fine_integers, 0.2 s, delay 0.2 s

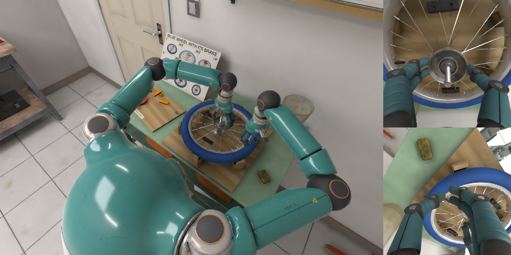R 487 -129 163, -1 0 -100, -77 64 1, 6, tips 0 -12 145, 12 11 147, -12 11 147. L 518 46 132, 0 -1 -100, 6 100 -1, 69, tips 0 45 145, 12 -41 147, -12 -40 147. Base. Camera -11 -248 820, 46 42 -78, 68 -74 0
48671,-12944,16323,13389,-28352,-60,570,0,-1167,14529,1152,1130,14677,-1151,1097,14680,51834,4648,13192,976,31383,-196,6859,0,4531,14543,1151,-4055,14668,-1152,-4021,14670,0,0,0

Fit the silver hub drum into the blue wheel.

48679,-12950,16330,13389,-28355,-58,614,0,-1197,14540,1151,1157,14632,-1151,1135,14646,51847,4811,12984,5976,30789,-109,5388,0,3323,14443,1151,-2999,14566,-1151,-2966,14568,7,-1,-3
